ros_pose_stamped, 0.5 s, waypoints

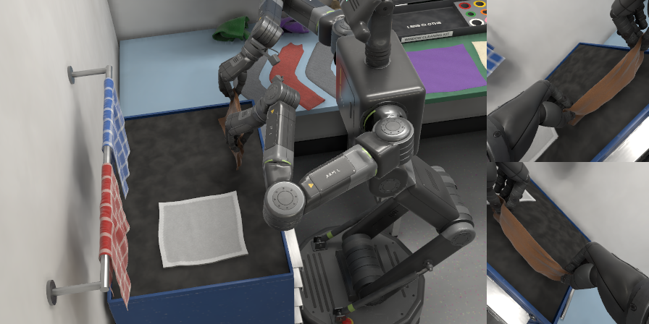R 384 -180 1051, 12 3 -99, 96 25 12, 0, tips 13 36 126, 17 48 125, 3 47 125, -12 47 122, -27 49 109. L 390 20 1050, 12 -3 -99, -96 26 -12, 0, tips 16 -39 125, 26 -50 126, 4 -47 126, -13 -47 122, -27 -49 110. Base. Camera 474 1300 2286, -5 -70 -72, -99 13 -6
right_pose: {position: {x: 0.3839, y: -0.1795, z: 1.0514}, orientation: {x: 0.612, y: 0.789, z: 0.050, w: 0.037}}
right_gripper: {position: 0.0000}
right_thumb: {thumb_x: 0.0131, thumb_y: 0.0359, thumb_z: 0.1259}
right_index: {index_x: 0.0175, index_y: 0.0481, index_z: 0.1245}
right_middle: {middle_x: 0.0033, middle_y: 0.0469, middle_z: 0.1251}
right_ring: {ring_x: -0.0121, ring_y: 0.0470, ring_z: 0.1216}
right_little: {little_x: -0.0272, little_y: 0.0494, little_z: 0.1088}
left_pose: {position: {x: 0.3904, y: 0.0202, z: 1.0501}, orientation: {x: -0.607, y: 0.793, z: -0.048, w: 0.036}}
left_gripper: {position: 0.0000}
left_thumb: {thumb_x: 0.0156, thumb_y: -0.0387, thumb_z: 0.1250}
left_index: {index_x: 0.0260, index_y: -0.0500, index_z: 0.1256}
left_middle: {middle_x: 0.0039, middle_y: -0.0468, middle_z: 0.1257}
left_ring: {ring_x: -0.0129, ring_y: -0.0468, ring_z: 0.1217}
left_little: {little_x: -0.0272, little_y: -0.0494, little_z: 0.1096}
base: {forward: 0.0000, left: 0.0000, turn_left: 0.000}

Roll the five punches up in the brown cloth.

right_pose: {position: {x: 0.3725, y: -0.1796, z: 1.0593}, orientation: {x: 0.611, y: 0.788, z: 0.060, w: 0.044}}
right_thumb: {thumb_x: 0.0178, thumb_y: 0.0664, thumb_z: 0.1131}
right_index: {index_x: 0.0198, index_y: 0.0348, index_z: 0.1187}
right_middle: {middle_x: 0.0045, middle_y: 0.0410, middle_z: 0.1217}
right_ring: {ring_x: -0.0121, ring_y: 0.0475, ring_z: 0.1215}
right_little: {little_x: -0.0271, little_y: 0.0493, little_z: 0.1088}
left_pose: {position: {x: 0.3724, y: 0.0204, z: 1.0611}, orientation: {x: -0.607, y: 0.791, z: -0.064, w: 0.049}}
left_gripper: {position: 0.0003}
left_thumb: {thumb_x: 0.0181, thumb_y: -0.0637, thumb_z: 0.1143}
left_index: {index_x: 0.0197, index_y: -0.0361, index_z: 0.1198}
left_middle: {middle_x: 0.0046, middle_y: -0.0405, middle_z: 0.1225}
left_little: {little_x: -0.0271, little_y: -0.0493, little_z: 0.1096}
